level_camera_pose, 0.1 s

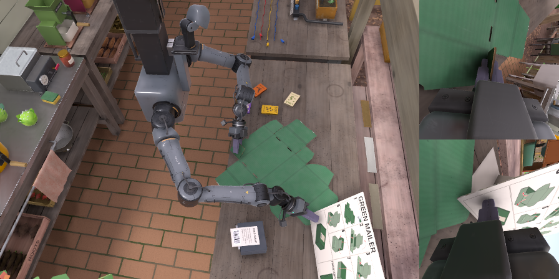R 331 1353 422, 82 47 -33, 45 -88 -16, 0. L 13 1379 790, -11 68 -72, -64 -61 -47, 8. Base. Camera 1408, -8 85 53, 100 9 0
R583838355582547467545412484000 L503845447489568428436439453008 B500500500

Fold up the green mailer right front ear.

R586839357582547468544412484005 L502845447487567427437438454000
